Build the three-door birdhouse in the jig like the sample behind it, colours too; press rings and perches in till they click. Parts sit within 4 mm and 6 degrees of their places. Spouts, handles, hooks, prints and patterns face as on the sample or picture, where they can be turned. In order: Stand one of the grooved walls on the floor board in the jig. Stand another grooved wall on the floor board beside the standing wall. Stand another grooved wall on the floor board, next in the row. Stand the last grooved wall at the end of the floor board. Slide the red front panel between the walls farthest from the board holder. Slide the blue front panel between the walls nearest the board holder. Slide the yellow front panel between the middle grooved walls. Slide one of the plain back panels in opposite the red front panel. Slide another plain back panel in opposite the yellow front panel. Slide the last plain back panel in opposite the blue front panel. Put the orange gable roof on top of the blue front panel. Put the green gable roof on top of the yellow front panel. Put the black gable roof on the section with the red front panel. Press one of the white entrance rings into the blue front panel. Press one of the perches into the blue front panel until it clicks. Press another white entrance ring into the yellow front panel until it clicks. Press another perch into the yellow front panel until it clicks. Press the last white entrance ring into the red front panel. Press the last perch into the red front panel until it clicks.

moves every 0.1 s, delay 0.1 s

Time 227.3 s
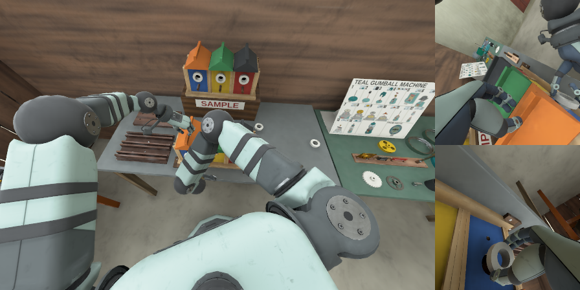C558 R466660329498513599435575489045t508514606i519569606m503572607r491532570e501578310 L465627344501598518400499509016t513475604i520446605m505446605r491466555e439546285

hold
hold
hold
L500508500
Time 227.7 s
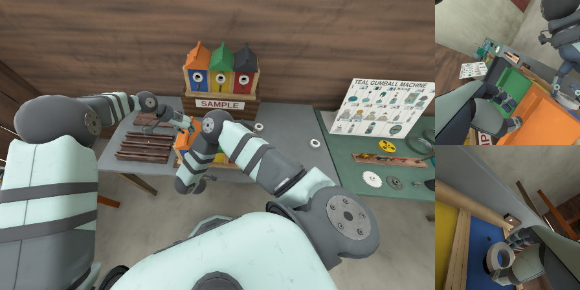C558 R467661329498513599435575488045t508514606i519569606m503572607r491532570e501578310 L465627344501598518400499509016t513475604i520446605m505446605r491466555e440546285

L499515500
L500516499499500499500
L500513499
L500511499
